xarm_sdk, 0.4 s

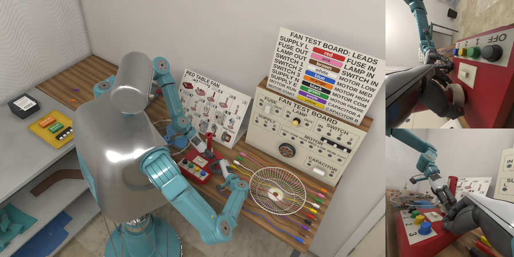R 394 -92 53, -22 72 -66, 57 65 51, 0, tips 15 41 124, 22 50 125, 4 50 124. L 426 -6 68, 57 -1 -82, 0 100 -1, 64, tips 15 -8 125, 22 -86 126, 4 -86 126. Base. Camera -235 -810 1281, 41 57 -71, 83 -56 2
right.set_servo_cartesian([393.7, -92.2, 53.3, 142.6, -33.7, 161.5])
right.set_gripper_position(0)
right.move_thumb(14.5, 40.7, 123.9)
right.move_index(21.7, 50.4, 125.2)
right.move_middle(4.0, 49.6, 124.3)
left.set_servo_cartesian([426.4, -6.5, 67.9, -179.6, 34.9, 180.0])
left.set_gripper_position(563)
left.move_thumb(15.2, -7.6, 124.6)
left.move_index(21.7, -86.1, 125.9)
left.move_middle(3.8, -86.3, 125.8)
base.move(0.0, 0.0, 0.0)

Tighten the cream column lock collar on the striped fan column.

right.set_servo_cartesian([393.8, -92.0, 50.0, 143.1, -33.7, 161.3])
right.move_thumb(15.4, 42.9, 122.9)
right.move_index(21.4, 48.2, 124.3)
right.move_middle(3.9, 49.6, 124.0)
left.set_servo_cartesian([429.5, -8.6, 67.7, -179.5, 35.5, 214.4])
left.set_gripper_position(564)
left.move_thumb(15.0, -7.8, 124.6)
left.move_index(21.7, -86.2, 125.9)
left.move_middle(3.8, -86.5, 125.8)
base.move(-0.1, 0.2, 0.0)
